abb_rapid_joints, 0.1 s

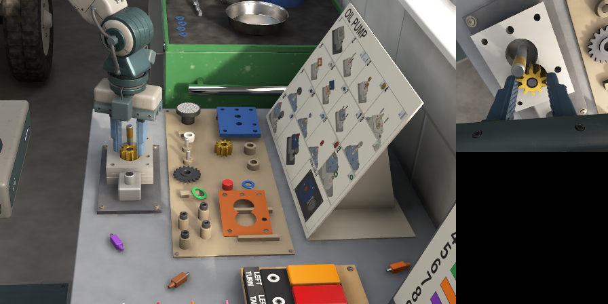R joints 6 10 -23 120 5 51 -103, 409 -179 62, 0 0 -100, 95 -32 0, 33. Torso joints 421. Base. Camera 431 -1311 766, 12 84 -53, 99 -11 5
MoveAbsJ [6.4,9.7,-22.8,120.1,4.7,51.0,-103.4], vmax, fine, tool0;
g_MoveTo 33.4;
Set_torso [421.1];
Set_base [0.0,0.0,0.0];

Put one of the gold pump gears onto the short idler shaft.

MoveAbsJ [6.6,10.5,-22.6,120.7,5.1,49.8,-103.8], vmax, fine, tool0;
g_MoveTo 0.0;
